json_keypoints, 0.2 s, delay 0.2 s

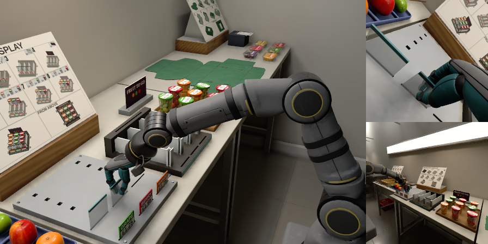R 573 98 843, 0 1 -100, 100 1 0, 2, tips 13 32 104, 17 47 106, 4 46 105. Base. Camera 135 700 1401, 36 -82 -45, -91 -41 2
{"arm": {"points": [573.0, 97.3, 963.3, 561.9, 97.9, 843.3, 583.7, 98.1, 843.3], "thumb": [12.9, 32.3, 104.3], "index": [17.3, 47.0, 105.6], "middle": [3.6, 46.5, 105.1]}, "base": [0.0, 0.0, 0.000]}

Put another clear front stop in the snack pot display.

{"arm": {"points": [572.4, 97.0, 971.4, 562.1, 97.5, 851.4, 582.1, 97.7, 851.4], "thumb": [13.4, 40.2, 101.6], "index": [17.4, 40.4, 103.2], "middle": [3.6, 44.2, 104.0]}, "base": [-0.2, 0.0, 0.000]}
